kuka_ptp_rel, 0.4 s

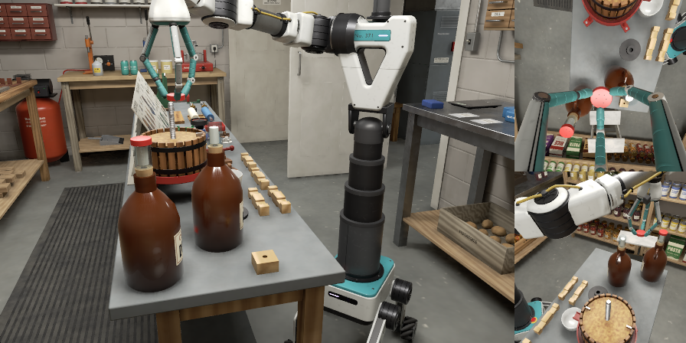R joints 104 26 -82 40 -93 106 80, 706 -228 370, 0 0 -100, -42 91 0, 34, tips 0 -22 198, 22 13 199, -20 12 199. Torso joints 377. Camera 1372 422 508, -79 -51 -33, -54 84 0

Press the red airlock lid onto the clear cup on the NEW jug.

PTP_REL {A1 -2.70, A2 2.23, A3 0.84, A4 16.06, A5 2.56, A6 -0.99, A7 14.15}
GRIP(19.2)
